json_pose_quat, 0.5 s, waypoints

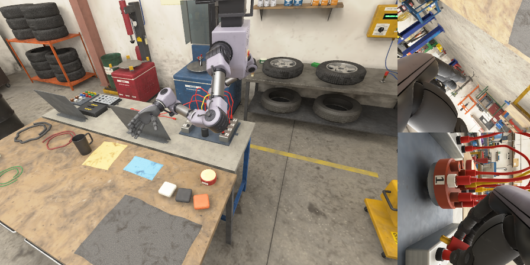R 240 -234 124, 61 41 -67, -47 88 11, 12, tips 15 30 124, 21 57 125, 5 57 125, -12 42 56, -28 39 51. L 318 585 446, -25 95 -18, -93 -19 30, 96, tips 15 12 123, 26 -105 124, 5 -106 125, -16 -106 122, -40 -102 103. Base. Camera -167 1249 1019, 25 -75 -61, -96 -26 -8
{"right": {"position": [0.240, -0.234, 0.124], "rotation": [0.377, -0.200, 0.893, 0.148], "gripper": 0.012, "thumb": [0.015, 0.030, 0.124], "index": [0.021, 0.057, 0.125], "middle": [0.005, 0.057, 0.125], "ring": [-0.012, 0.042, 0.056], "little": [-0.028, 0.039, 0.051]}, "left": {"position": [0.318, 0.585, 0.446], "rotation": [0.307, -0.528, 0.558, 0.563], "gripper": 0.096, "thumb": [0.015, 0.012, 0.123], "index": [0.026, -0.105, 0.124], "middle": [0.005, -0.106, 0.125], "ring": [-0.016, -0.106, 0.122], "little": [-0.040, -0.102, 0.103]}, "base": [0.000, 0.000, 0.000]}

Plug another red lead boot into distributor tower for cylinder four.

{"right": {"position": [0.143, -0.211, 0.141], "rotation": [0.478, -0.297, 0.792, 0.236], "gripper": 0.000, "thumb": [0.020, 0.059, 0.112], "index": [0.020, 0.040, 0.119], "middle": [0.005, 0.045, 0.118], "ring": [-0.012, 0.043, 0.056], "little": [-0.028, 0.040, 0.051]}}
